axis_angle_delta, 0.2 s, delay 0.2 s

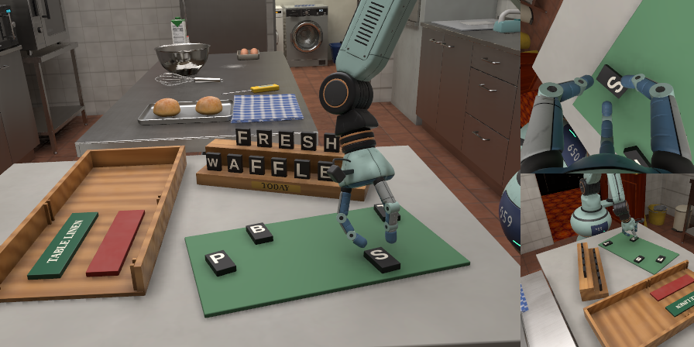R 382 99 56, -16 46 -87, 28 -83 -49, 47, tips 0 -31 147, 27 16 147, -28 15 147. Base. Camera 596 841 481, -2 -93 -37, -100 4 -4

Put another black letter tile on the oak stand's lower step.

position: 0.1 0.0 -1.7; rotation: 0.06 -0.70 -0.71 0.7; gripper: 4.7; thumb: 0.0 0.0 -0.1; index: 0.0 0.0 0.0; middle: 0.0 0.0 0.0
base: 0.0 0.0 0.0
